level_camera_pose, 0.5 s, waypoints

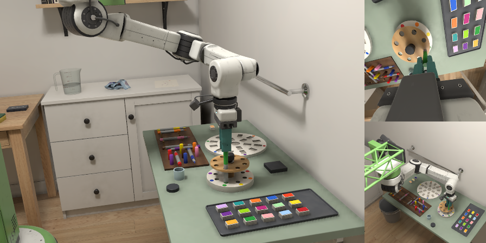R 108 432 1042, 0 100 0, 10 0 -100, 13. Base. Camera 1334, -2 32 95, 100 5 0
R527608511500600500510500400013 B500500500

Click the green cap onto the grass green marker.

R527607510500600500510500400000
